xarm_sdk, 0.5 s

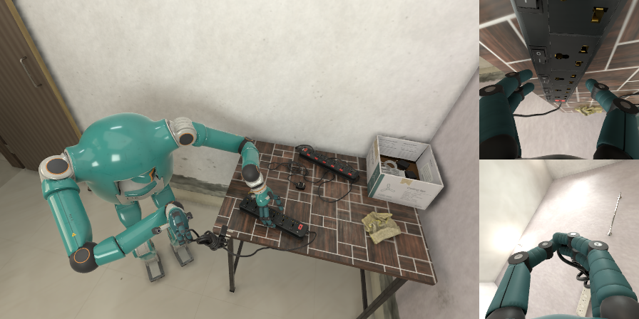R 566 55 333, 81 -8 59, 59 -1 -81, 0, tips 0 -5 142, 12 -1 139, -12 7 141. L 499 453 38, 48 27 -84, -48 88 0, 82, tips 0 51 145, 12 -48 146, -12 -48 147. Camera 977 -9 972, -63 37 -68, 51 86 0
right.set_servo_cartesian([566.3, 54.7, 333.3, -54.1, 1.9, -94.1])
right.set_gripper_position(0)
right.move_thumb(0.0, -5.0, 142.2)
right.move_index(11.5, -0.9, 138.6)
right.move_middle(-11.5, 7.0, 140.5)
left.set_servo_cartesian([499.5, 452.6, 38.3, 179.7, 33.3, -151.5])
left.set_gripper_position(552)
left.move_thumb(0.0, 50.9, 145.4)
left.move_index(11.5, -48.3, 146.2)
left.move_middle(-11.5, -47.8, 146.6)

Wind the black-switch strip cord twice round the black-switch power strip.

right.set_servo_cartesian([566.2, 54.5, 333.5, -54.0, 2.1, -94.1])
right.move_thumb(0.0, 4.3, 137.5)
right.move_index(11.5, -5.7, 135.9)
right.move_middle(-11.5, -9.7, 130.3)
left.set_servo_cartesian([509.3, 458.4, 18.5, 179.7, 33.3, -151.8])
left.set_gripper_position(442)
left.move_thumb(0.0, 39.8, 145.4)
left.move_index(11.5, -38.5, 146.8)
left.move_middle(-11.5, -38.2, 146.6)
